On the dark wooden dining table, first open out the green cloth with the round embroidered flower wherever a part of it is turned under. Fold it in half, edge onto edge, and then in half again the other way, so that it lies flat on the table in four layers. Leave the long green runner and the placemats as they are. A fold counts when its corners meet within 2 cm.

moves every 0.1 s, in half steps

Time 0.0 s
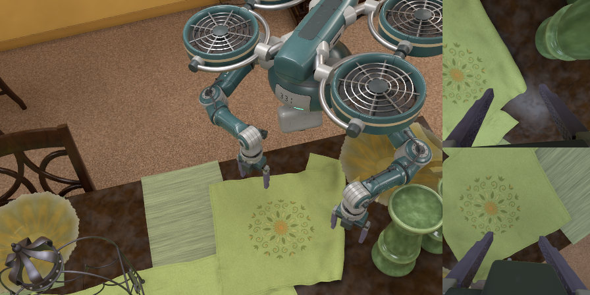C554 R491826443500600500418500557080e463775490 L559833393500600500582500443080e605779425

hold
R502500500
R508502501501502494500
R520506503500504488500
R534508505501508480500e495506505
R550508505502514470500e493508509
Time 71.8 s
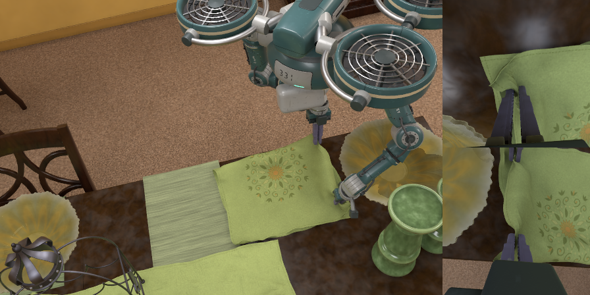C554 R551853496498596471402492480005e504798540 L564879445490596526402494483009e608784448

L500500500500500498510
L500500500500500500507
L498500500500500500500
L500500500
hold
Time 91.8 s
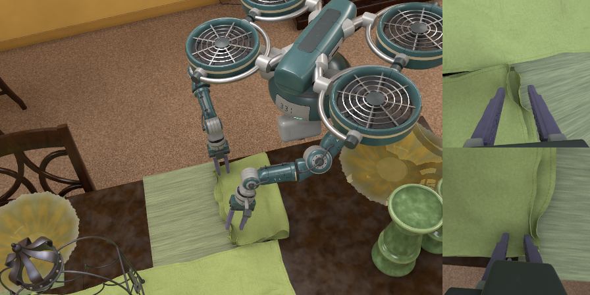C554 R459880487504597476402499481025e448799552 L469867420468591473407465492040e542806447

R510502503500500500490
R506502501
hold
hold
R502500500500500498497
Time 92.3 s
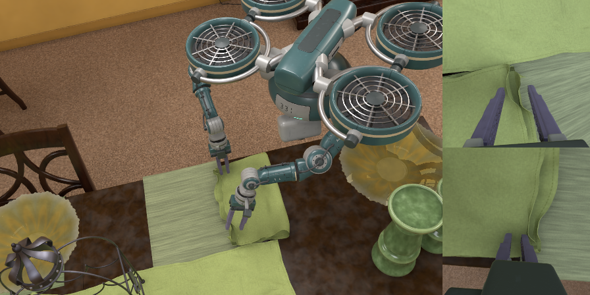C554 R460880488504597476402499481016e448799552 L468867420468591473407465492040e542806447

hold
hold
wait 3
R500494500500500500513
R500484500
R500468500
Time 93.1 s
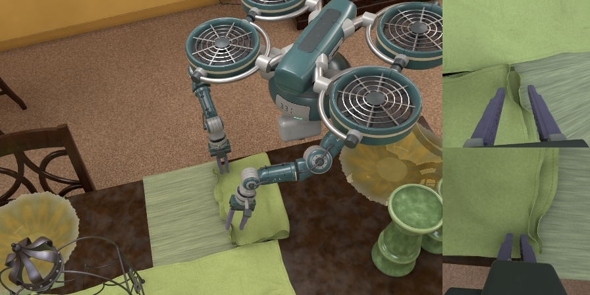C554 R460879488504597476402500481013e448798552 L469867420468591473407465492040e542806447

R500458498
R501452490
R503454480
R503472482
R501490492
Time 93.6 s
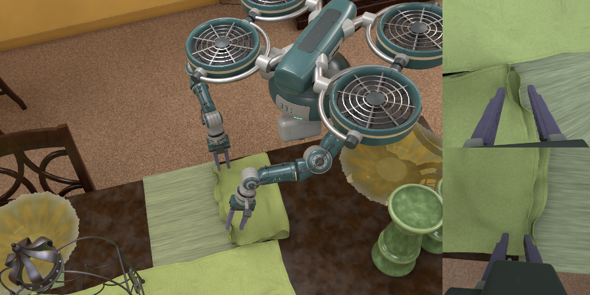C554 R461868485504597476402500481026e447795552 L469867420468591473407465492040e542806447

hold
hold
R495498481501488504497 L506500501500500500482
R490496458501472508500 L512500504500500500460
R484492433500456512500 L520498503
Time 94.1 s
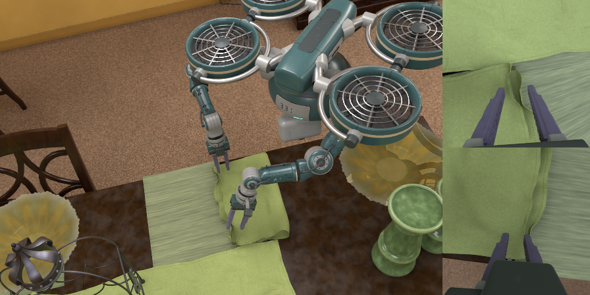C554 R460867481504597477404498473026e446797548 L470867421468591473407464492040e544807446

R480492418500446514500e495516422 L524498504502500498500
R481494408500442514495 L528498504506500501500
R484494405500438516500 L530498504510500501500
R488496407500438516500 L530500504512502502500
R488498405500436516500 L529500506512502504500
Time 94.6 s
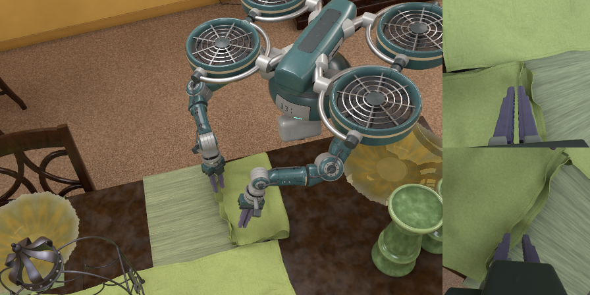C554 R456866461504598479426488433020e447801526 L476866422467592477407464491005e552811441

R490500403499436518500 L527500506508502503500
R492502404495438518500 L527502506504500503500
R496506406493440521500 L525502506502500502500
R499508409488442527500 L525502506502500502500
R503508411486444528500 L523502506500500502500
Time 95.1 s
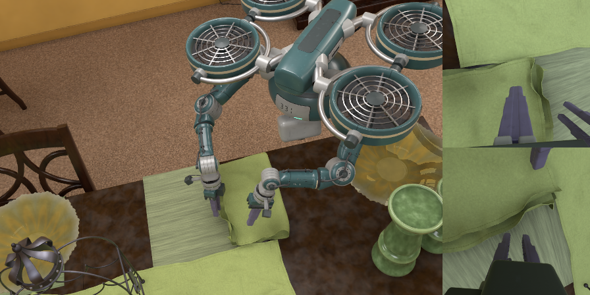C554 R454866437500598478474479406020e456800504 L483866423464591481408462490000e560815439

R502508419486450528500 L521502505
R502508436488460525500 L516502504498500502500
R503508454491472519500 L512502504500500502500
R502504476495484509500 L506502503
hold
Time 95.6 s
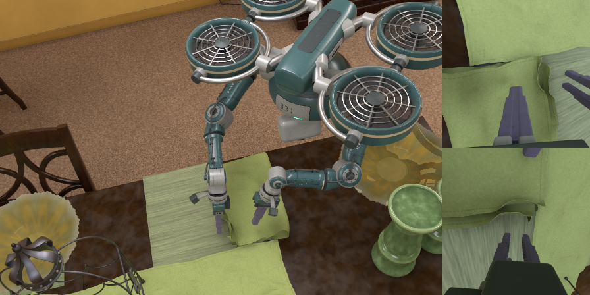C554 R455868420491594467515469406020e465799494 L487867425463591481409460490000e565817438

hold
hold
R500502500
hold
hold
R502496502499512494503 L504498501506492503510
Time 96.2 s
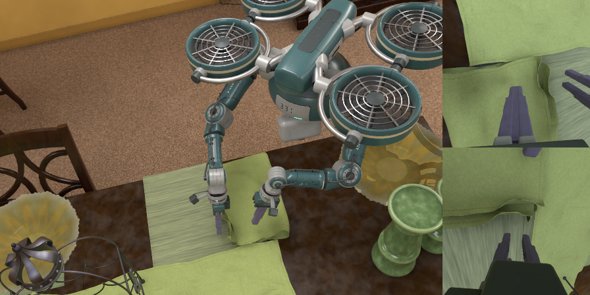C554 R455868420491594467514468406020e465799494 L487867424463591481409460490000e565817438

R505490505498524486508 L506496501513480506509
R507486509499540478500 L510496500521466509500
R511484510498550471511 L510498501527458512513
R510486512499558467500 L510498501530452515500
R512488512497560465506 L510498501532450515511
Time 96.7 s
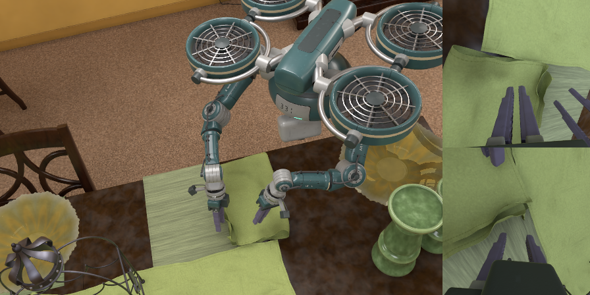C554 R457865422498594467475468409034e462800497 L489866425459590486420458457008e568819440

R512490512497560463500 L508498501532450515500
R513492510497560463500e485504518 L506498501532450515516
R513496510499560464500 L504498501532450515500
R515500508499560464500 L502498500532450515508
R521502507499560464500 L500498500530450515500
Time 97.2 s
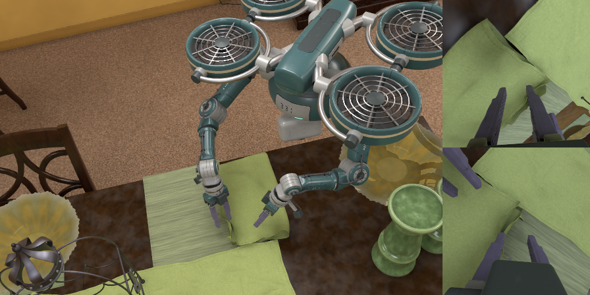C554 R461863425511592463420486441040e459802502 L491865425451587493459470414034e572823444

R526504504499560464503 L500500500530450515508
R527506498497558465500 L500500500530452515500
R523510495499556467500 L500500500528456512503
R517512494500544476500 L498502500525462512500
R511514492498530484500 L498502500519470509500
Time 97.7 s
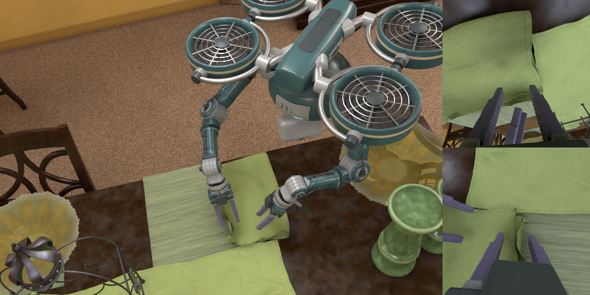C554 R466866424516588455402510483043e459807506 L490866425444582493498490401045e574828449

R507524491499514492500 L494502499515476506500
R504532488 L492502499513478506500
R502534488 L492502499509484505500
R500530490 L494502499506490503500
R499526492 L494504499504494501500
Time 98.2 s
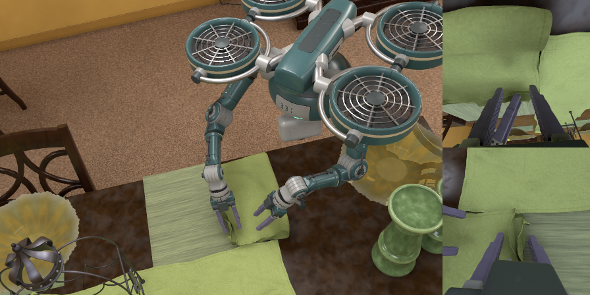C554 R467873422517588455402512487043e463810503 L489866425442581492512500401045e573829452

R501522492
R501522492 L496502499
R501520494 L496502499
R501512496
hold
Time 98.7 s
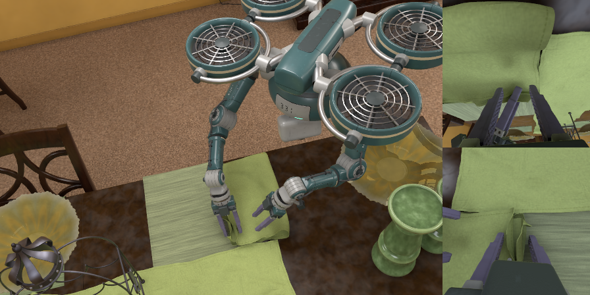C554 R467877420517588455402512487043e467810500 L488867424442581492513500401045e572829452

hold
hold
R498504500500500500491
R500506500500500500481
hold
R506502501500500500472
